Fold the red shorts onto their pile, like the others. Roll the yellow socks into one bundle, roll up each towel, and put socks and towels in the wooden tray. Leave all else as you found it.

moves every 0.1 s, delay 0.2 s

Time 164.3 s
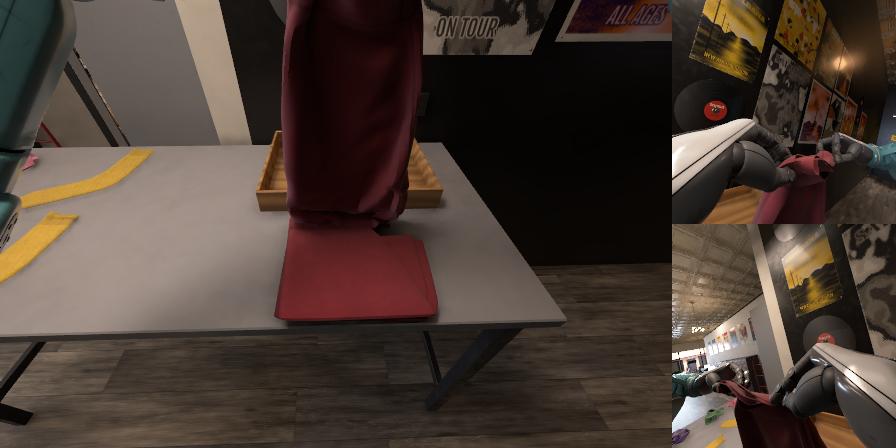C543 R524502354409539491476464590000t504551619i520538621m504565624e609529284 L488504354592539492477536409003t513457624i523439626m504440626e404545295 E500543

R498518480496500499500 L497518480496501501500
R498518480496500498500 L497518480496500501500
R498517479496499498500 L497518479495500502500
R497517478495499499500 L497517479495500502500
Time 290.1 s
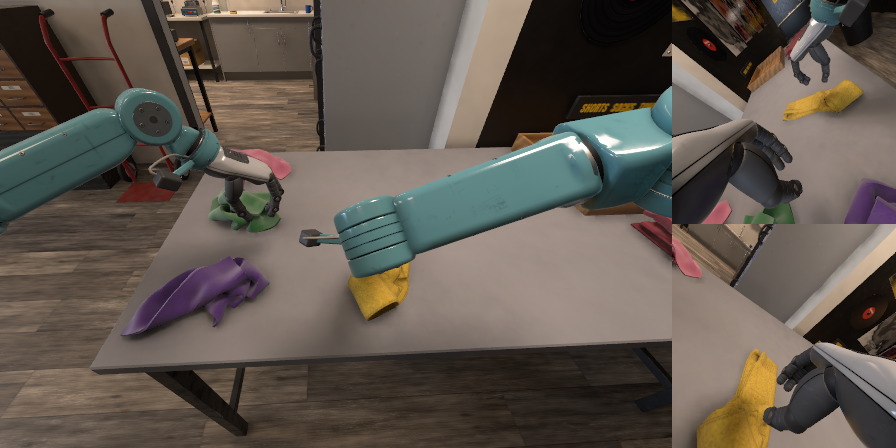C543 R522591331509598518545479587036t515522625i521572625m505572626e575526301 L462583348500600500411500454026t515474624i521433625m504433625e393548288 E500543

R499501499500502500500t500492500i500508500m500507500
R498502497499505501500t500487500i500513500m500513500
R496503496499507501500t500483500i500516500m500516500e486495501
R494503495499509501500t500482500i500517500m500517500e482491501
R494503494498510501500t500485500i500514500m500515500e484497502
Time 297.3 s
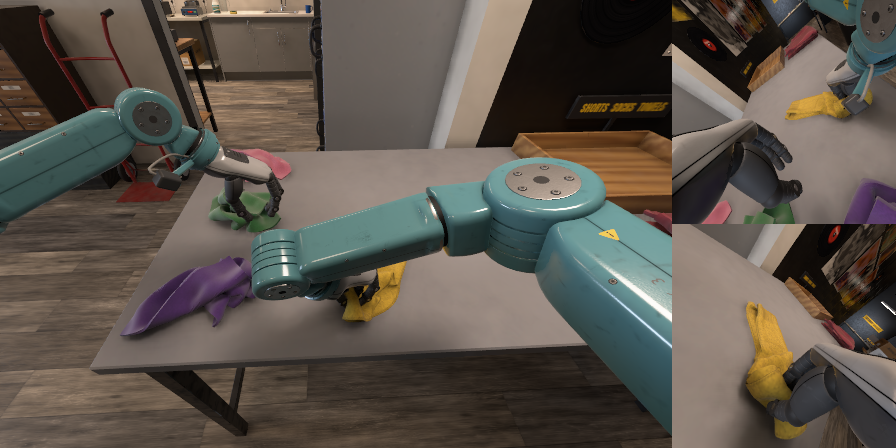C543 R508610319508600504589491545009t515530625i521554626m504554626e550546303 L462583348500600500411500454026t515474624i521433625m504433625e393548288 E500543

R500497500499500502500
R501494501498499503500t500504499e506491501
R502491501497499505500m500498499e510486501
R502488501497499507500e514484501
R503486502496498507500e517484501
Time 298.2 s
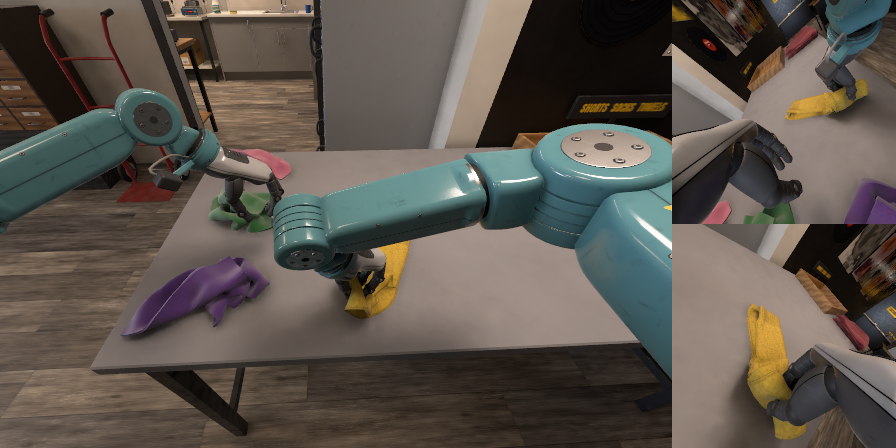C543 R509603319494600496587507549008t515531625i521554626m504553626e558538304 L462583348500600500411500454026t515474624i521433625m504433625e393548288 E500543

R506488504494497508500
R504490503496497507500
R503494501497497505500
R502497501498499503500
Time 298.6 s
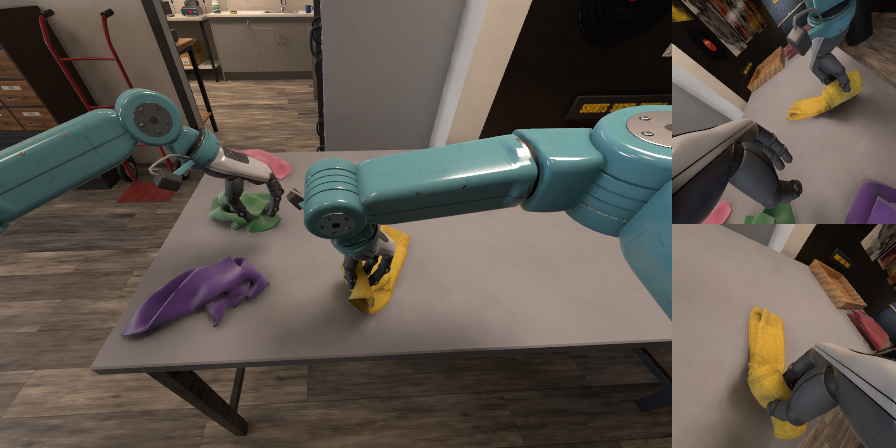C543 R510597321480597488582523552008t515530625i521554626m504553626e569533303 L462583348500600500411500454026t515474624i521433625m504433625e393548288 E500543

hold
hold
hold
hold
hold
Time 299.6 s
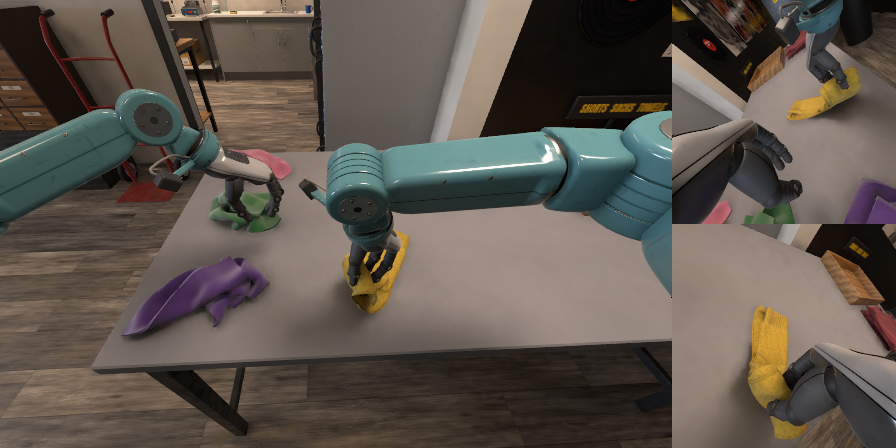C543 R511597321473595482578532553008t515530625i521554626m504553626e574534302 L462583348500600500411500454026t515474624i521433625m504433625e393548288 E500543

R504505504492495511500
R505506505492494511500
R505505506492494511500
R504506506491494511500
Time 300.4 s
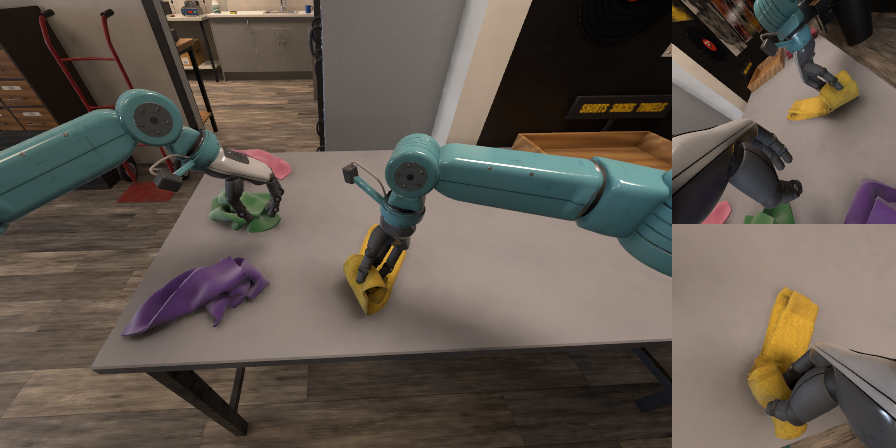C543 R514601324450572452552569550008t515530625i521554626m504553626e588545298 L462583348500600500411500454026t515474624i521433625m504433625e393548288 E500543

R505508510492491507500
R505508511492491507500
R505508511493491506500
R504506508495492504500
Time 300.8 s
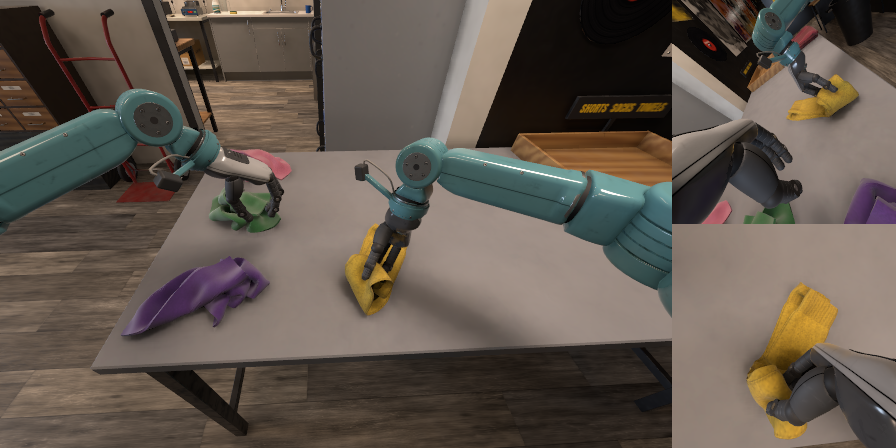C543 R516603328450561438539579547008t516530625i521554626m504553626e588549298 L462583348500600500411500454026t515474624i521433625m504433625e393548288 E500543

R502505505497494503500
R501502503
hold
R500500500500500500500
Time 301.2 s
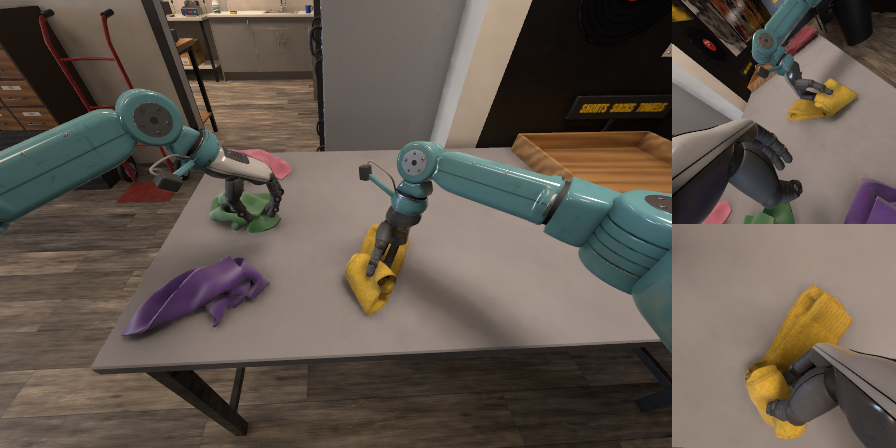C543 R517605330453553429529585545008t516530625i521554626m504553626e583553300 L462583348500600500411500454026t515474624i521433625m504433625e393548288 E500543

hold
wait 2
R500500502500498500500
R501501504499495500500
R501501505500492500500
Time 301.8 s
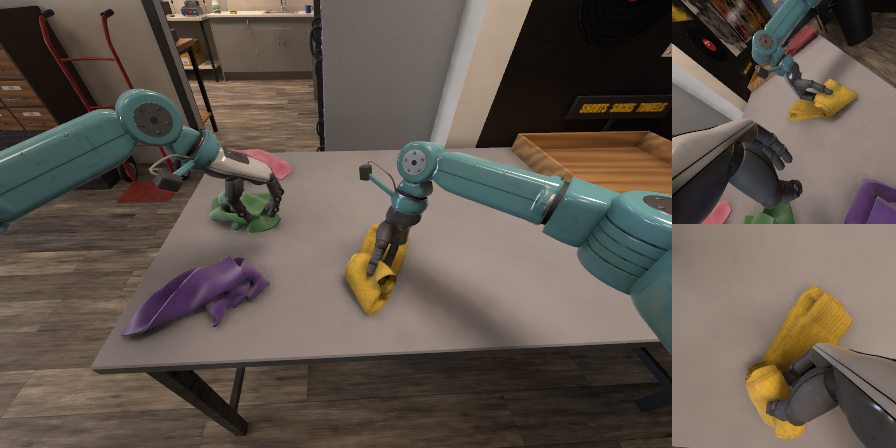C543 R518606331454553429528585545008t516530625i521554626m504553626e582553300 L462583348500600500411500454026t515474624i521433625m504433625e393548288 E500543

R502501506500490499500
R502501507500489499500
R501501507500490500500
R501501505500492500500
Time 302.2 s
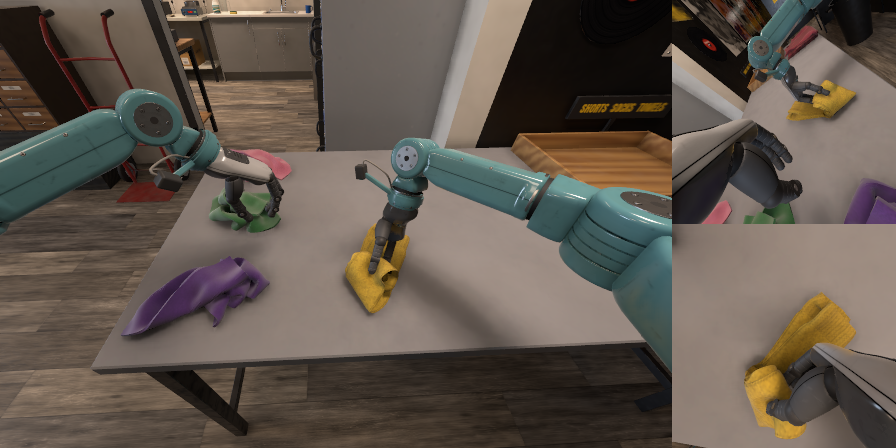C543 R519606333463553423523585547008t516530625i521554626m504553626e578553301 L462583348500600500411500454026t515474624i521433625m504433625e393548288 E500543

R501500503500494500500
R500500502
R500500501501499500500
hold
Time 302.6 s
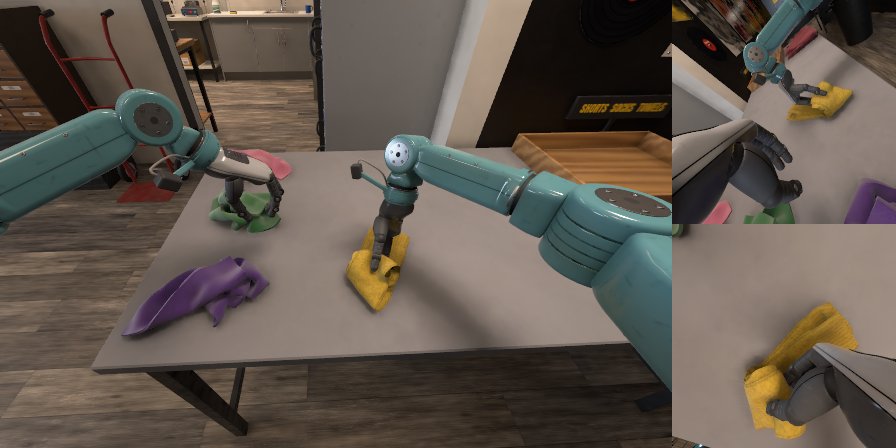C543 R519606335472553420518585550008t516530625i521554626m504553626e572552302 L462583348500600500411500454026t515474624i521433625m504433625e393548288 E500543

R501500500500500500500
hold
hold
hold
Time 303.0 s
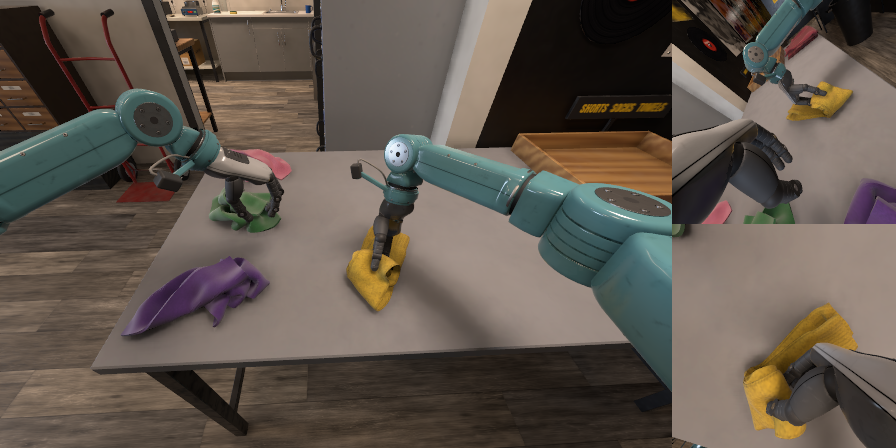C543 R519606335472553420518585550008t516530625i521554626m504553626e572552302 L463583348500600500411500454026t515474624i521433625m504433625e393548288 E500543

R500499501t499503499i500501500m500501500
R500498501t499501499i500506500m500507500
R500498501t499499500i500509500m500510500
R500498501t499499499i500509499m501509499
R500498501t500499500
R500498501i500502500m500502500
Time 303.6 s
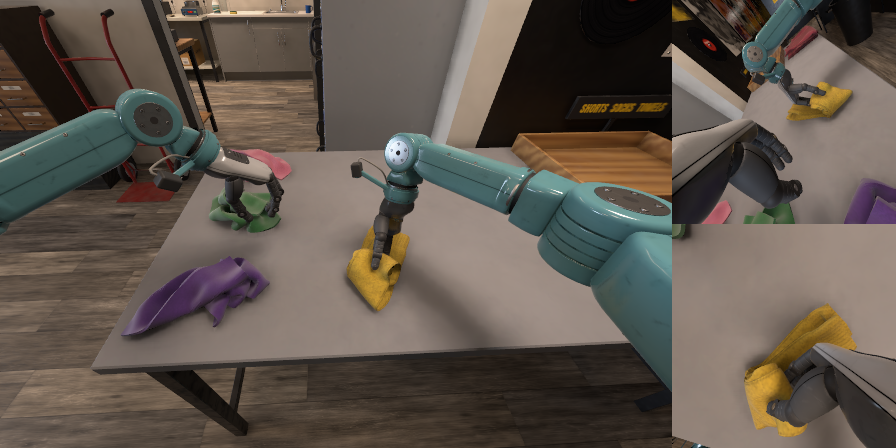C543 R519606335472553420518585550015t515530625i521560626m504561626e572552303 L462583348500600500411500454026t515474624i521433625m504433625e393548288 E500543

R501498501
hold
R500500500
hold
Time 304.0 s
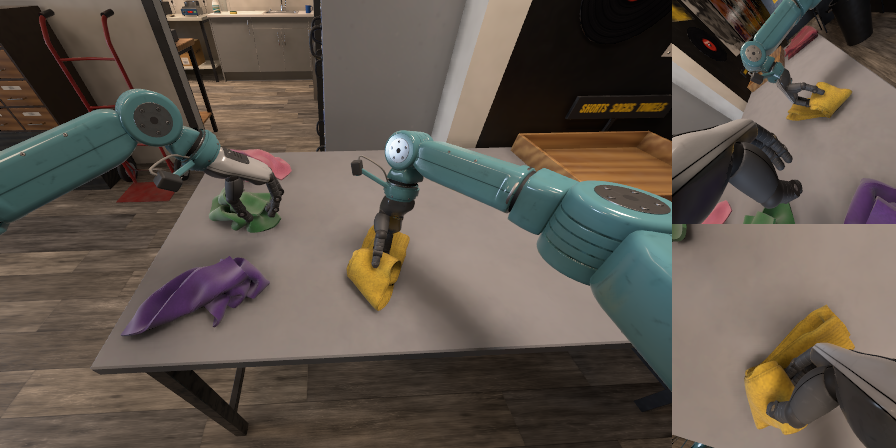C543 R520605335472553420518585550020t515529625i521564625m504564625e572551303 L462583348500600500411500454026t515474624i521433625m504433625e393548288 E500543

hold
R501498504t500495500i500505500m500505500
R503495508501500500500
R504491513503500499500
R505489515506500498500
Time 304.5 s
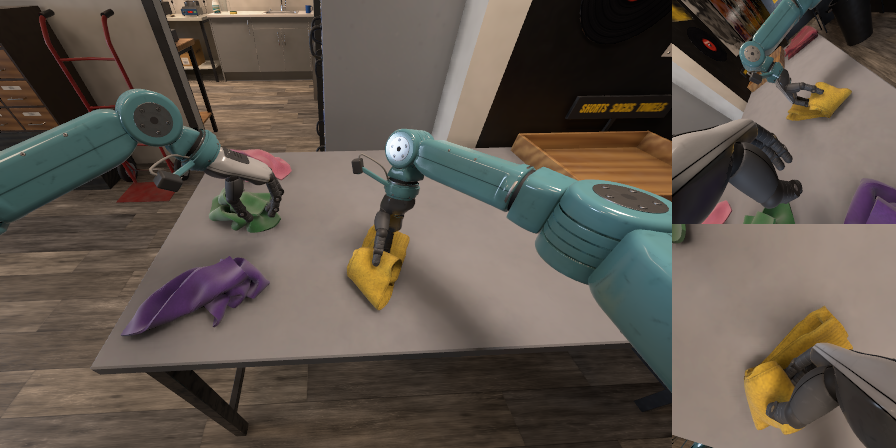C543 R520604337472553420517585550024t515527625i521566625m504567625e571551303 L462583348500600500411500454026t515474624i521433625m504433625e393548288 E500543

R504485513509500497500
R503484508512500495500e514482499
R502484504514501495500
R501486502514502495500
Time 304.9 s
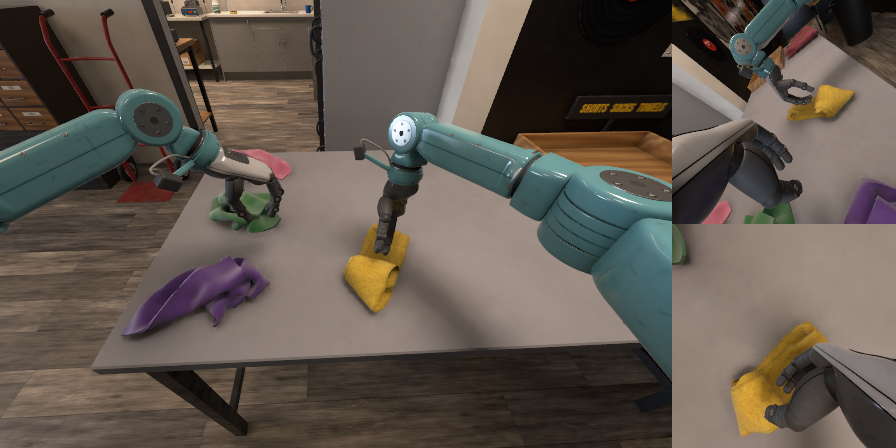C543 R522599342474562426520578559029t515525625i521569625m504569625e570547303 L462583348500600500411500454026t515474624i521433625m504433625e393548288 E500543

R501488501514502495500
R500490500514501495500
R500493499511501496500
R500494499508501497500
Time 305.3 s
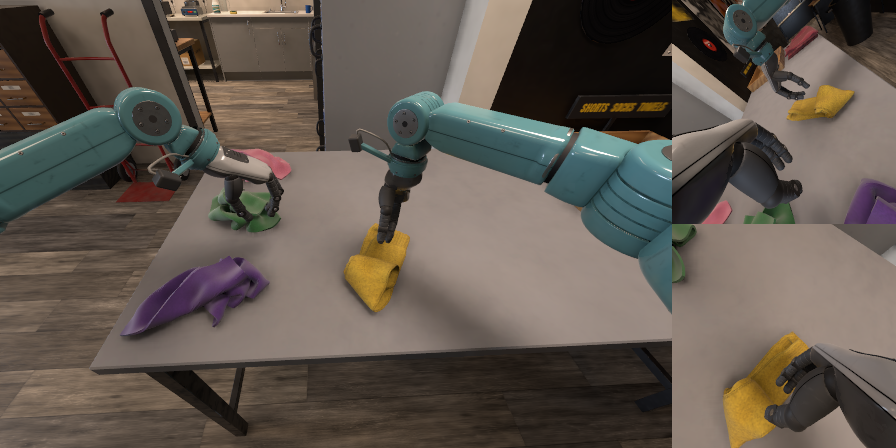C543 R523594344478578442528562573029t515525625i521569625m504569625e578540302 L462583348500600500411500454026t515474624i521433625m504433625e393548288 E500543

hold
R500499500501500500500
hold
hold
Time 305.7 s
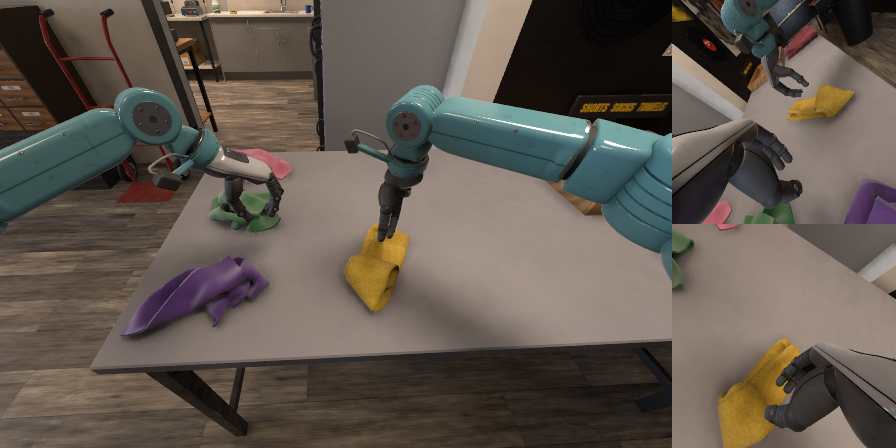C543 R523592344481585450530553579029t515525625i521569625m504569625e581537301 L462583348500600500411500454026t515474624i521433625m504433625e393548288 E500543

hold
R498500497503502498500t500495500i500505500m500505500
R497500493505504496500t500490500i500510500m500510500
R495499489508506495500t500488500i500512500m500512500
R494499487510507494500
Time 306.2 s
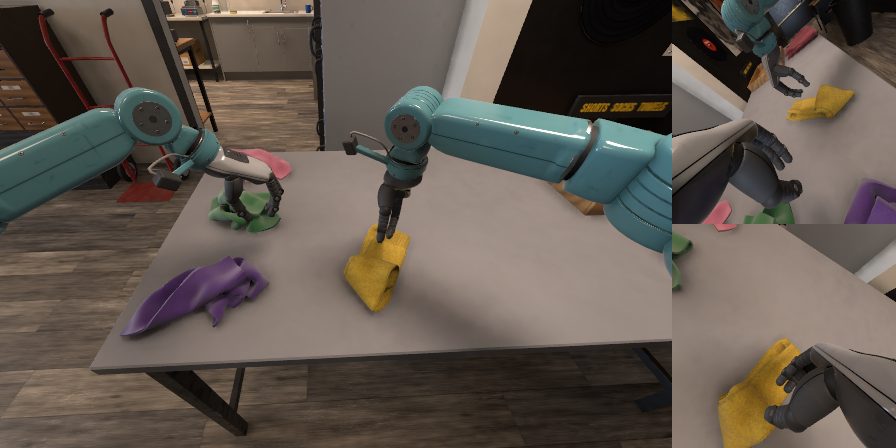C543 R522592342482587454534549580038t515520625i521574626m504574625e582537301 L462583348500600500411500454026t515474624i521433625m504433625e393548288 E500543

R493499486511507493500
R493500485511508492500
R493500485511508492500e491489501
R493500486510507493500
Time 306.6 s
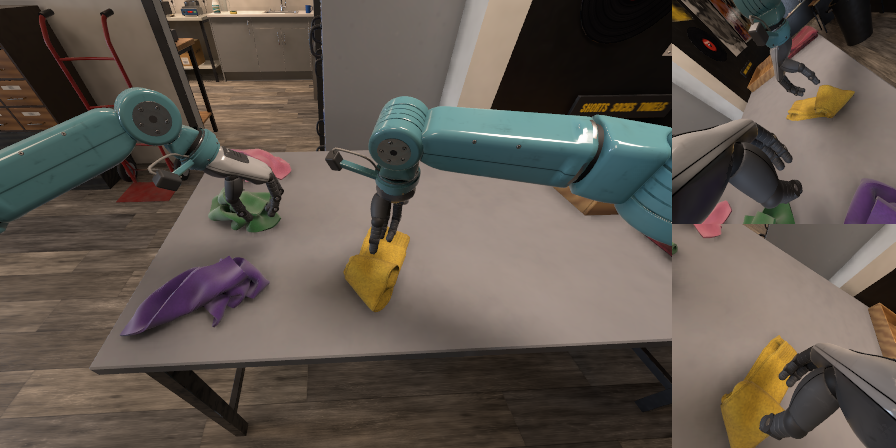C543 R520592338486594468545534582055t515512625i521582626m504582625e582534300 L462583348500600500411500454026t515474624i521433625m504433625e392548288 E500543

R493500487510507493500
R494501487511507492500
R494501487511507492500
R493501488511507492500
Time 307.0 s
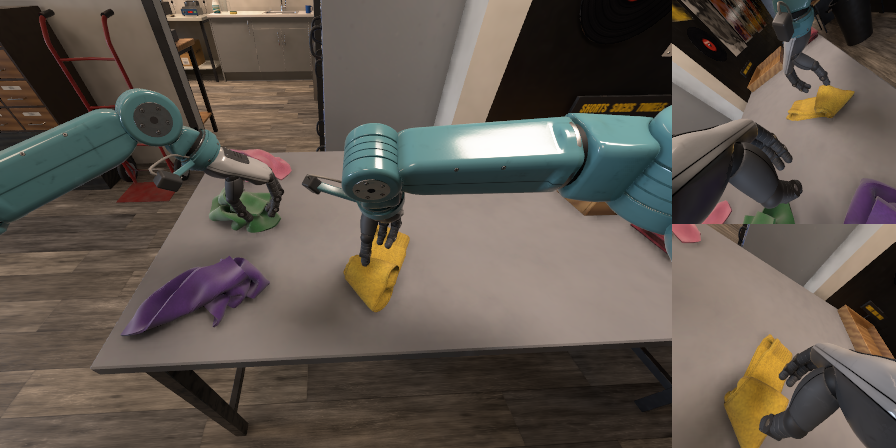C543 R517592333494599486557515580055t515512625i521582625m504582625e577531301 L462583348500600500411500454026t515474624i521433625m504433625e393548288 E500543

R494501489511506491500e473490502
R494502490511505491500e470484500
R495503490511505491500e470486499
R496503491512504491500e470494499
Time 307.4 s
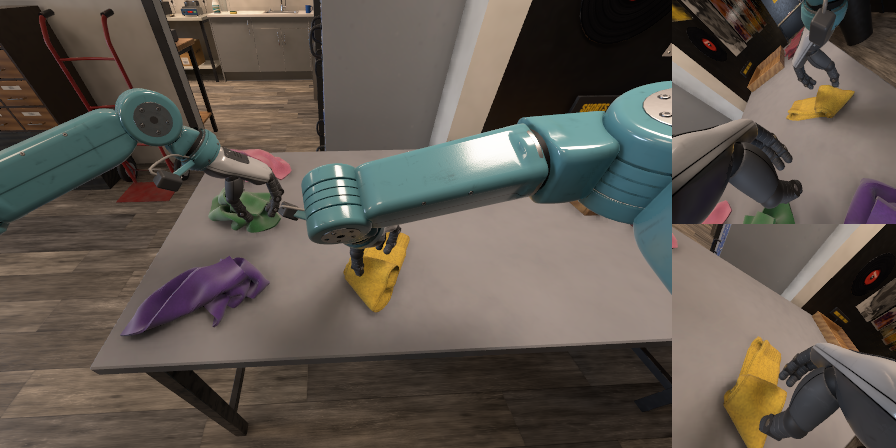C543 R515593328507600505566491575055t515512625i521582625m504582625e564526303 L462583348500600500411500454026t515474624i521433625m504433625e393548288 E500543

R497504494512503491500e472500499
R497506496511502491500e475510500
R498513497510501491500e477519501
R499521498508501492500e477519500
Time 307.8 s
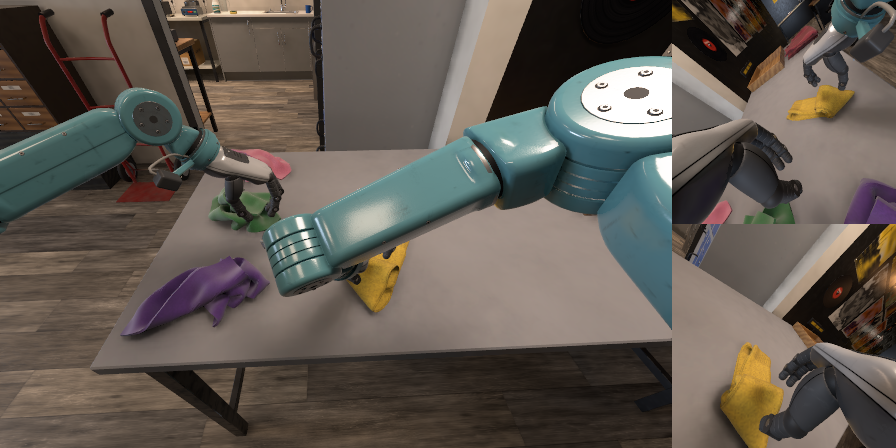C543 R514595326521595522567470568055t515512625i521582625m504582625e552527302 L462583348500600500411500454026t515474624i521433625m504433625e393548288 E500543

R501525500505500494500e483520500
R502525502503500497500e493521501
R502522502e498520501
R502516502e501515501
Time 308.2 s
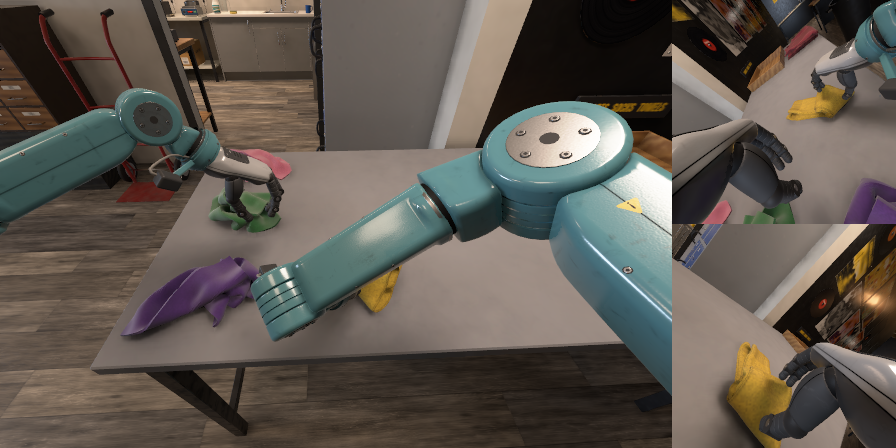C543 R514603326530591529564458564055t515512625i521582625m504582625e546533302 L463583348500600500411500454026t515474624i521433625m504433625e393548288 E500543

R501508501
hold
hold
hold
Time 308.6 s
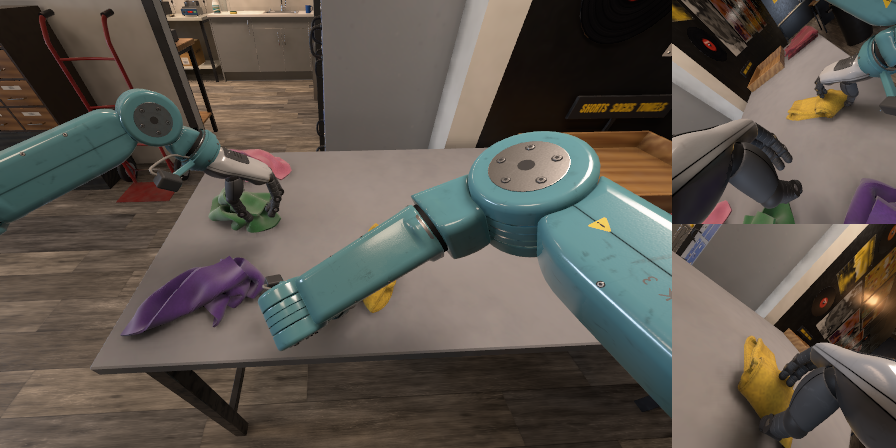C543 R515609326530591530564458564055t515512625i521582625m504582625e545539303 L462583348500600500411500454026t515474624i521433625m504433625e393548288 E500543

R500501500t500504500i500497500m500497500
Rt500509500i500492500m500491500
R501502501t500513500i500488500m500488500
Rt500511500i500488500m500488500
R501501501t500511500i500487500m500487500
R501501501t500508500m500492500
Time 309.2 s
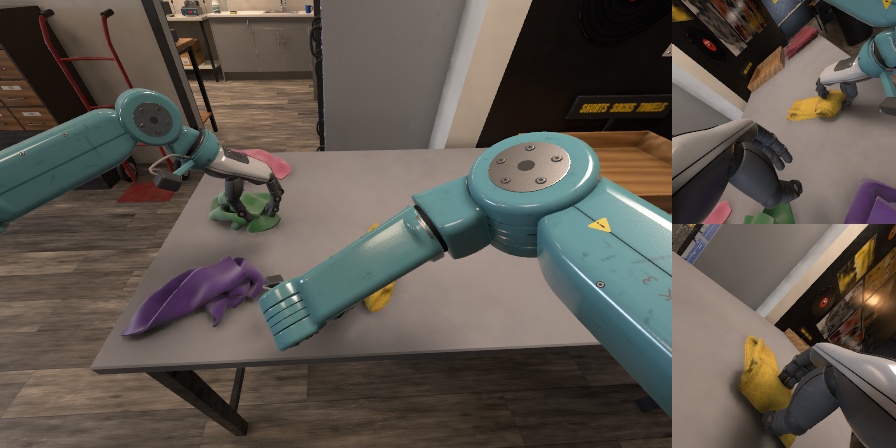C543 R515609327530591530564458564036t515522625i521573626m504572626e545540303 L462583348500600500411500454026t515474624i521433625m504433625e393548288 E500543

Rt501512497i500491498m500496499
R501502500t502525491i499483494m501492496
Rt503530488i499479492m501489496
R501502501t503524490i499482493
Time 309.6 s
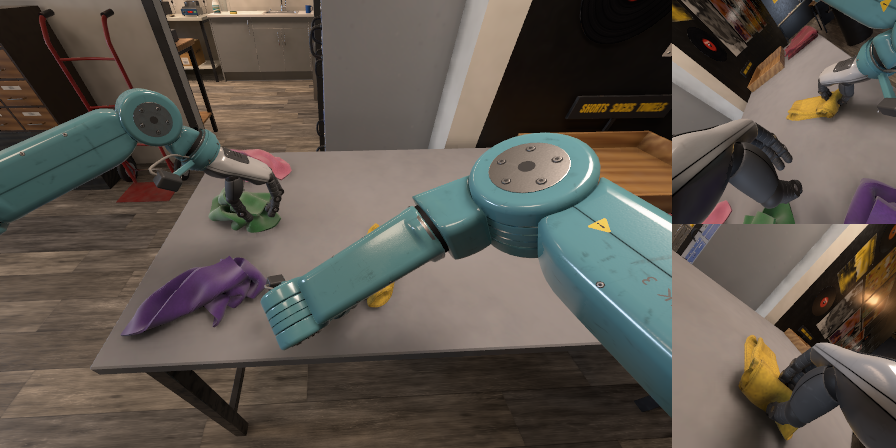C543 R515609327530591530564458564015t515532624i521562625m504563625e546540303 L462583348500600500411500454026t515474624i521433625m504433625e393548288 E500543

Rt503521491i499483493m500492497
R500502501t503520492i499484494m500492497
R501502501t502517493i499485495m500493497e503505501
R501503501t502515495i499487496m500493498
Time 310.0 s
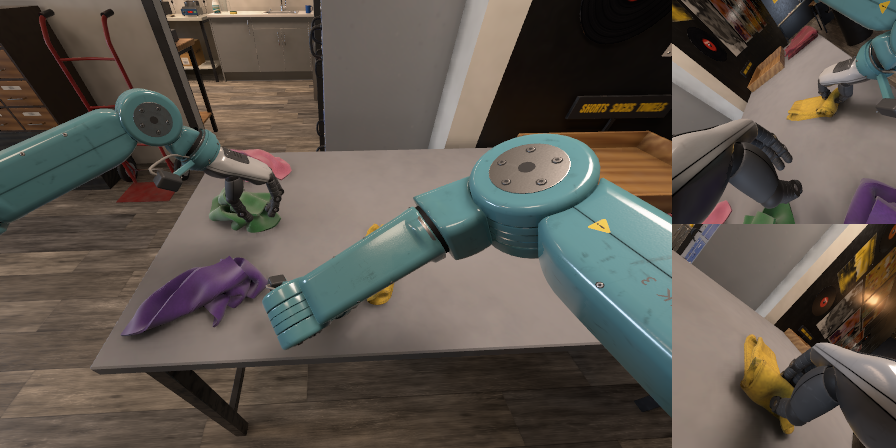C543 R516610327530591530564458564009t515537623i521560625m504561625e546540303 L462583348500600500411500454026t515474624i521433625m504433625e393548288 E500543

Rt501513496i499488496m500494498
Rt501511497i500490497
Rt501509497i500491497m500495498
Rt501507498i500492498m501496499
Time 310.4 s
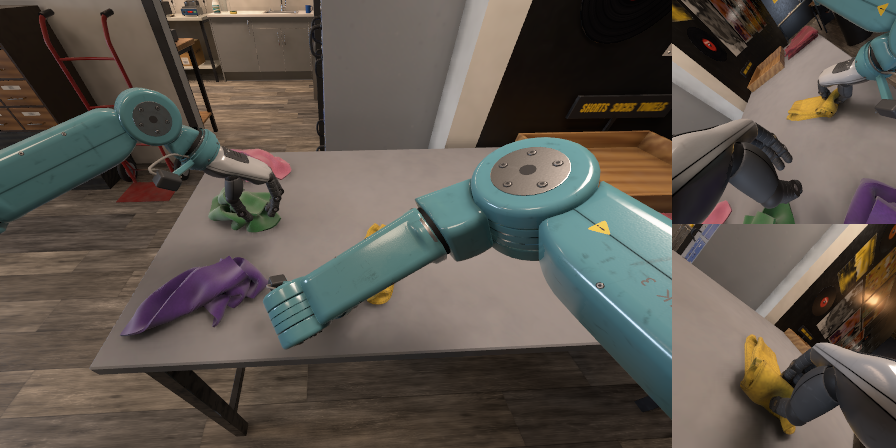C543 R516610327530591530564458564010t515535623i521560625m504560625e547541303 L462583348500600500411500454026t515474624i521433625m504433625e393548288 E500543

Rt501506498i500493498m501497499
Ri500494498
Rt501505499m500497499
Ri500495499
R500501500
R501498501497499502500
R502495502495498505500e517496502
R504490504492497508500t500505499
R504486505490496509500t500504499i499496499
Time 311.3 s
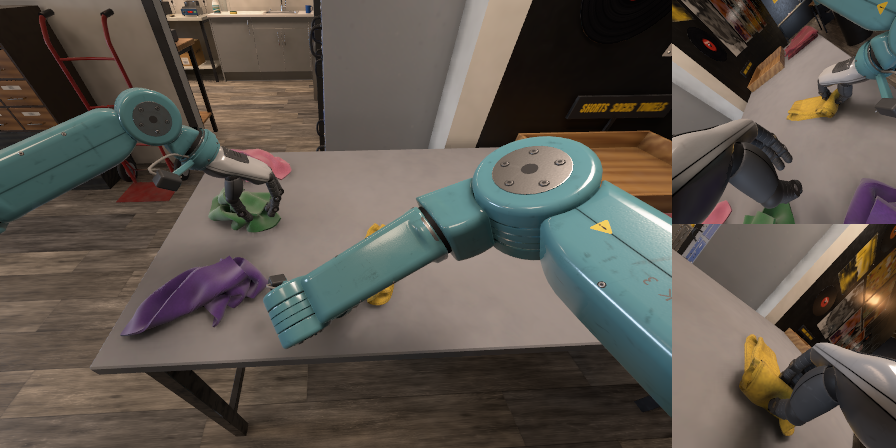C543 R516609327529591529564459565011t516534624i522560626m504560625e548540303 L463583348500600500411500454026t515474624i521433625m504433625e393548288 E500543

R504485506490496510500t500503499i499497499m500498500
R504487506489496510500m500499500
R504489506488495509500t500503499i500498499
R504491506489495509500t500502500
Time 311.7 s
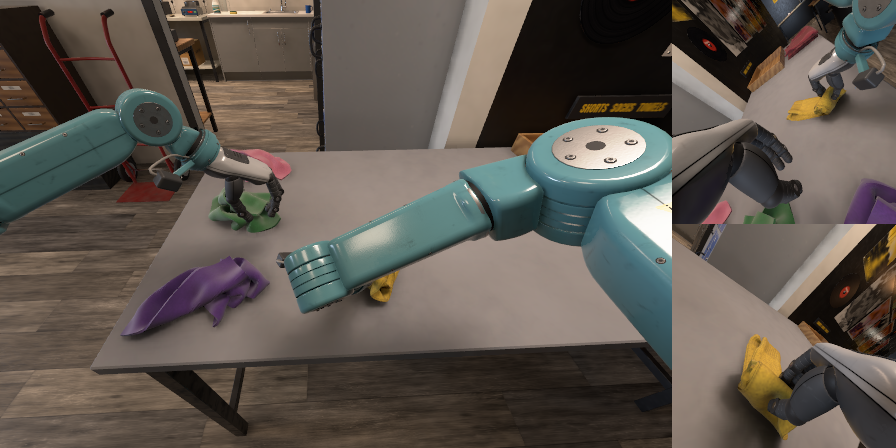C543 R517605329515597517565477573012t515533624i521560626m504559625e560536304 L463583348500600500411500454026t515474624i521433625m504433625e393548288 E500543

R504493507489496509500
R504494507488496509500
R503494508488495509500
R503494508488495509500
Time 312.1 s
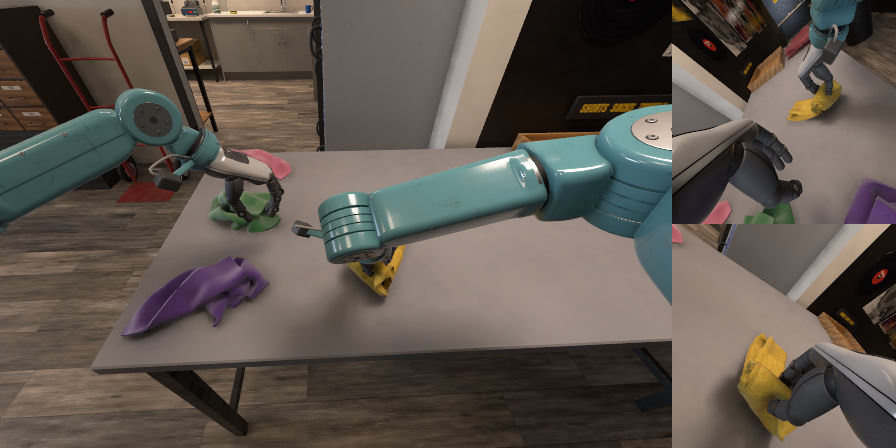C543 R518600331499600499561501579013t515532625i521559625m504559625e574533302 L462583348500600500411500454026t515474624i521433625m504433625e393548288 E500543

R503495508488495509500
R504497509488495508500
R504498509488495508500
R503499509488495508500i500499500
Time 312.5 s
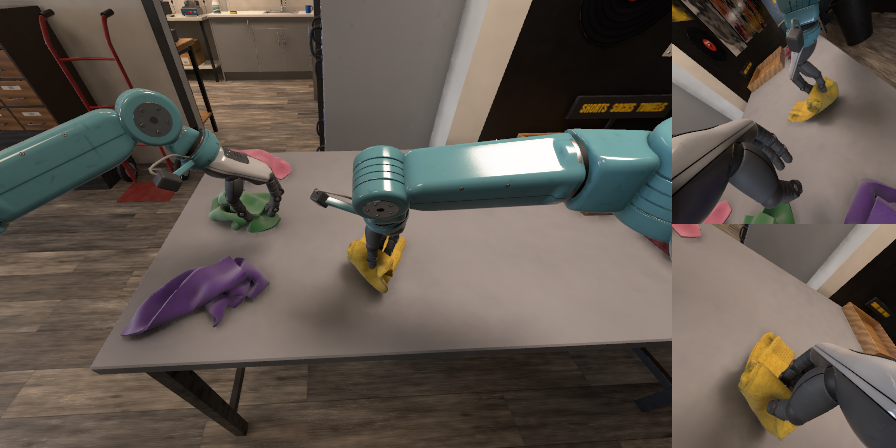C543 R519598334487597480553524581013t515532625i521559625m504559625e581534301 L462583348500600500411500454026t515474624i521433625m504433625e393548288 E500543

R503500510488495508500
R503501510488496507500
R504504510487496507500
R504507511487495507500
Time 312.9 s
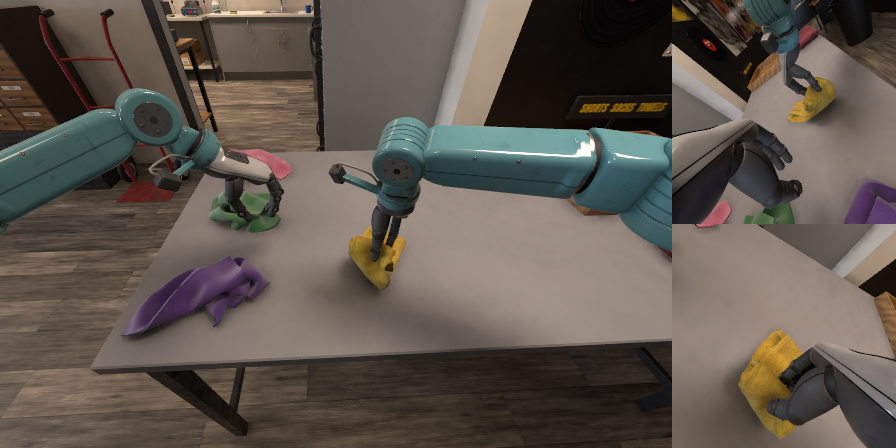C543 R520597337479591463544542579013t515532625i521560626m504559625e584536300 L462583348500600500411500454026t515474624i521433625m504433625e393548288 E500543

R504508512487495506500
R504509513487496506500
R504510514488496505500
R505510514489496505500
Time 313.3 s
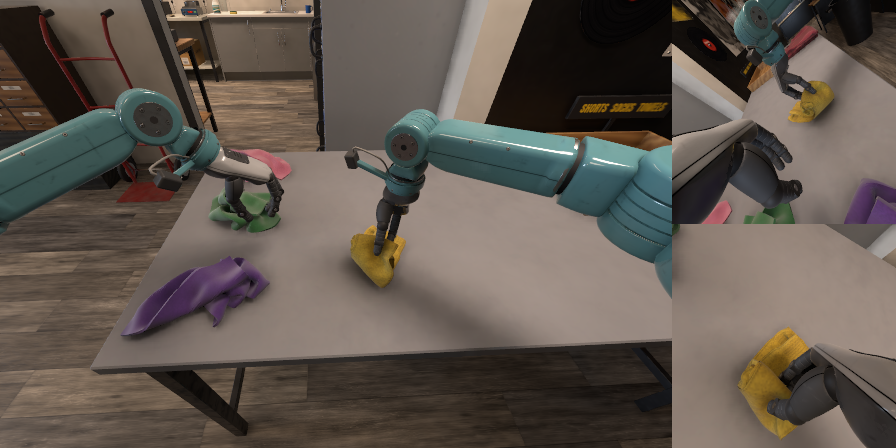C543 R522600342474577442533563570013t515532625i521560626m504559625e579543302 L462583348500600500411500454026t515474624i521433625m504433625e393548288 E500543

R505509515491497504500
R505508515493498503500
R504506512495499502500
R503504508497499501500
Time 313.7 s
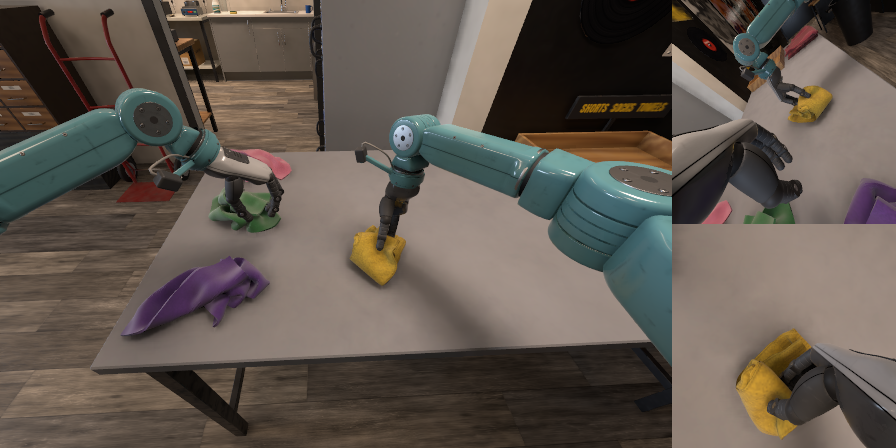C543 R523603347472565430524576561013t515532625i521560626m504559625e567547304 L462583348500600500411500454026t515474624i521433625m504433625e393548288 E500543

R502502504
R501501502500500500500
hold
hold
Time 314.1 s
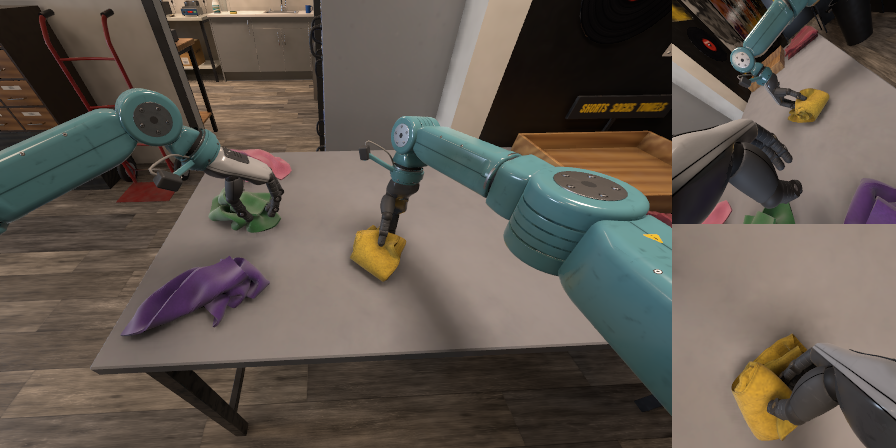C543 R525605350472562427522579558013t515532625i521560626m504559625e560548304 L463583348500600500411500454026t515474624i521433625m504433625e393548288 E500543

hold
hold
R500500500
hold
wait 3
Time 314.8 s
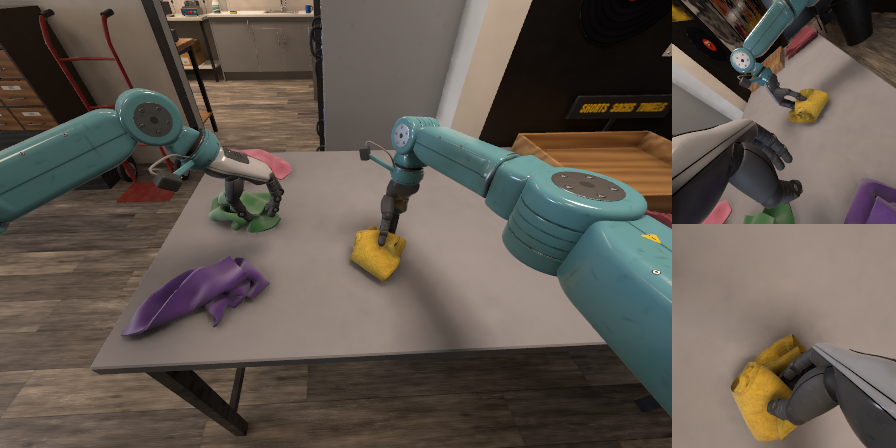C543 R525605350471562427522579558013t515532625i521560626m504559625e560548304 L462583348500600500411500454026t515474624i521433625m504433625e393548288 E500543

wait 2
R500499500
R500499500499500500500t500501500i500499500m500501500
R500498501t500499500i500502500m500503500
R500498501t500497500i500504500m500505500
R501498501t500497499i500505499m500505500
R502498501t500497499
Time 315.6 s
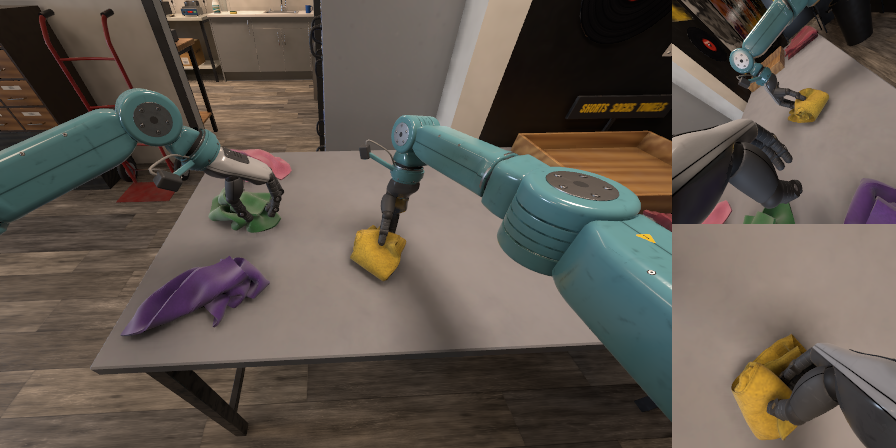C543 R525604350471561426522579557015t515531625i521561626m504561625e558548304 L462583348500600500411500454026t515474624i521433625m504433625e393548288 E500543

hold
R500499501t500499500
hold
hold
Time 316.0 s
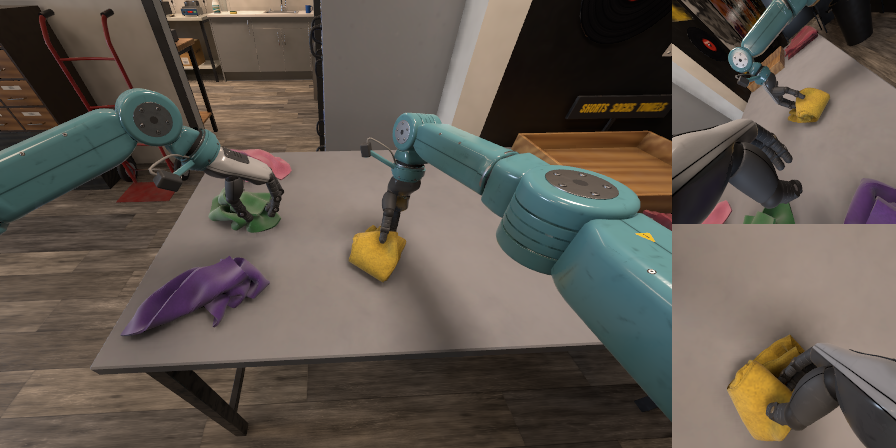C543 R525603351471561426522579557023t515528624i521566625m504565625e557548304 L462583348500600500411500454026t515474624i521433625m504433625e393548288 E500543

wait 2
R502497503502500499500t500496500i500504500m500505500
R503493508505500498500t500490500i500510500m500510500
R504488511509500497500t500490500i500510500m500510500
R504485511512500496500m500507500
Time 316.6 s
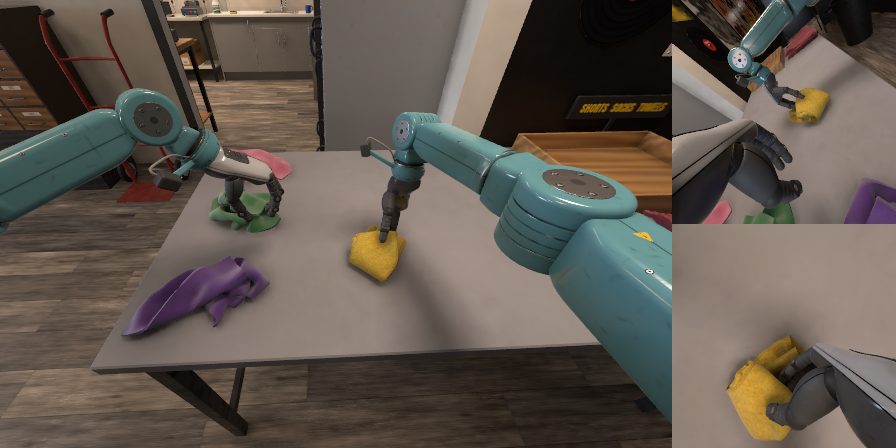C543 R525603351472562427523578558025t515527624i521567625m504566625e557547304 L462583348500600500411500454026t515474624i521433625m504433625e393548288 E500543

R503483507513500495500
R501483501514501494500
R499484498514501494500e528482496
R499485497514502495500
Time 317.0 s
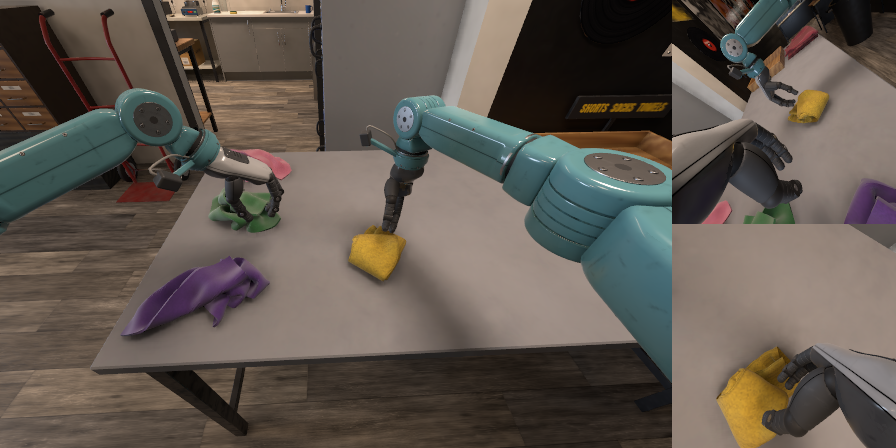C543 R527597356477577440528564571044t515517624i521576625m504577625e569541303 L462583348500600500411500454026t515474624i521433625m504433625e393548288 E500543

R499488497514502495500
R499491497514502495500
R498494496513502494500
R497496495513502494500
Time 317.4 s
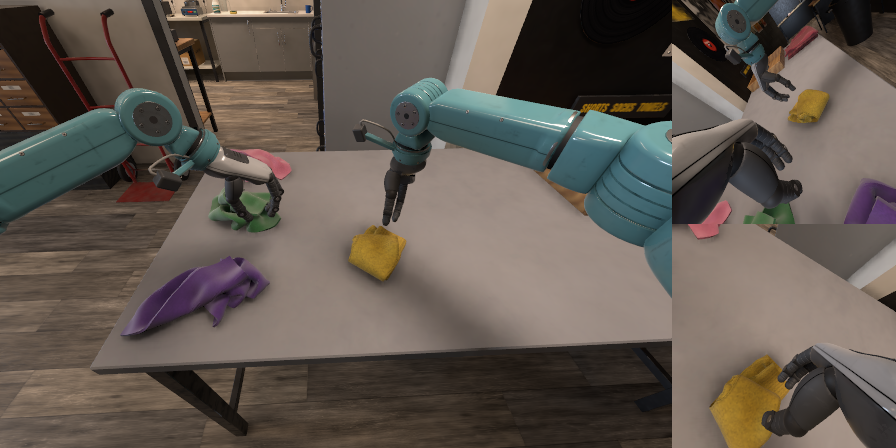C543 R527591356483589459535545582045t515517624i521576625m504577625e578534301 L462583348500600500411500454026t515474624i521433625m504433625e393548288 E500543

R497497493514502494500
R496498491514502493500
R495498489513503493500
R494498488513504493500e497490499
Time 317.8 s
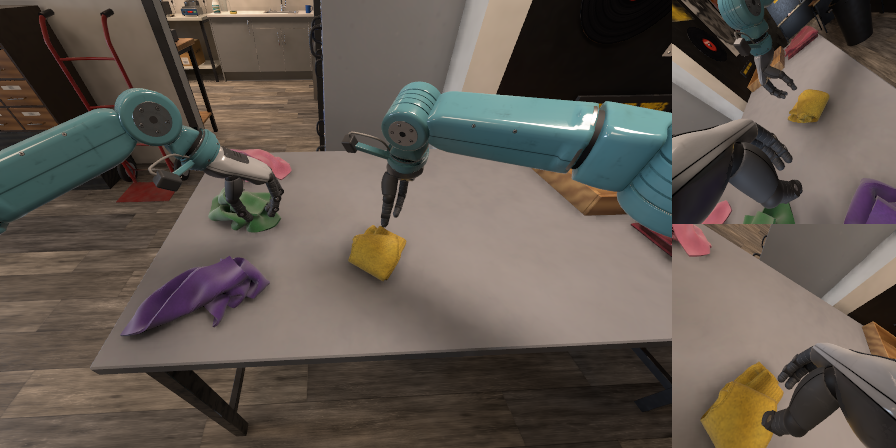C543 R526590354490597479541523588045t515517624i521576625m504577625e581531300 L462583348500600500411500454026t515474624i521433625m504433625e393548288 E500543

R494500487513504493500e493489500
R493500485513503493500e491492501
R492500484512503493500
R492499484512504493500
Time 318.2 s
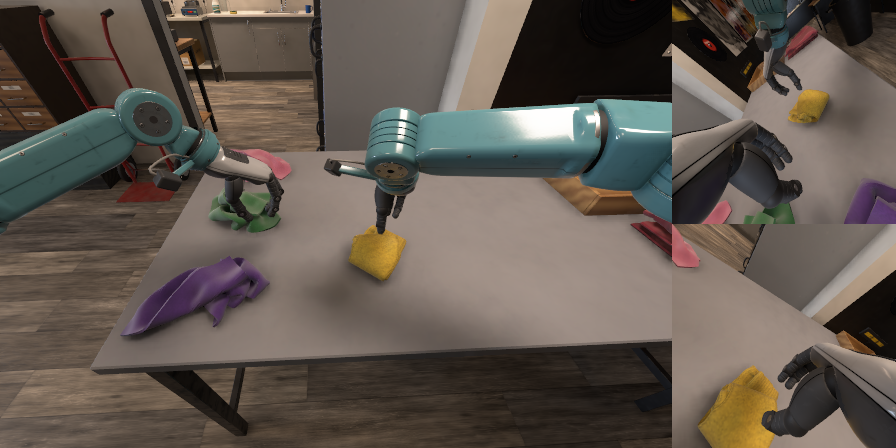C543 R524589350499600497546503589045t515517624i521576625m504577625e580528300 L462583348500600500411500454026t515474624i521433625m504433625e393548288 E500543

R493500486510504494500
R495500490507503496500
R497501495504501498500
R499501498
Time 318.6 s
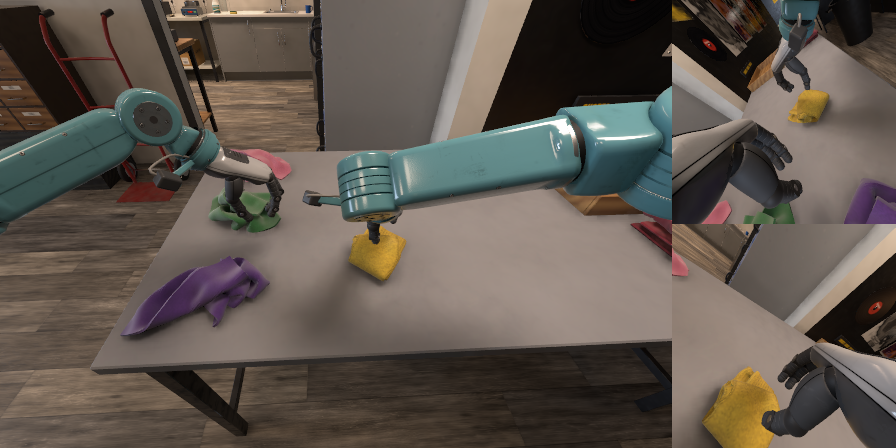C543 R521589343509598516550482584045t515517624i521576625m504577625e573526301 L463583348500600500411500454026t515474624i521433625m504433625e393548288 E500543

hold
hold
hold
R499500499 B501499500
R498500497 B503498500
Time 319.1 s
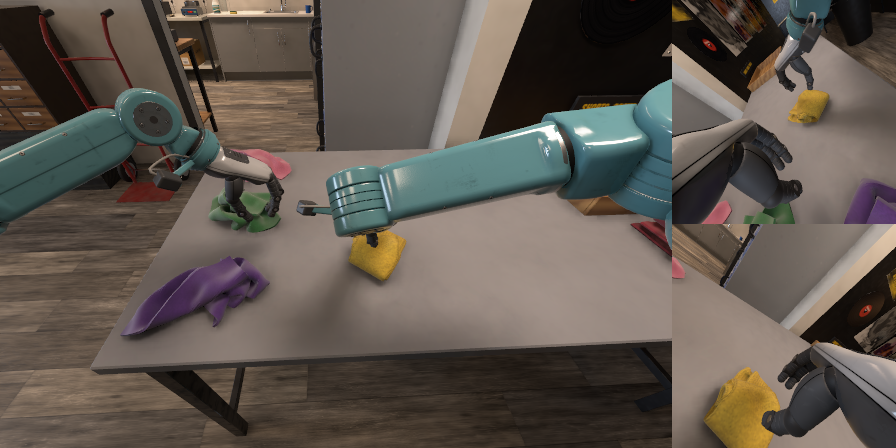C543 R521589343511598518550479584045t515517624i521576625m504577625e572526302 L463583348500600500411500454026t515474624i521433625m504433625e393548288 E500543

R497500495 B505497500
R496500494 B506496500
R495501492 B507495500
R494501491 B508494500
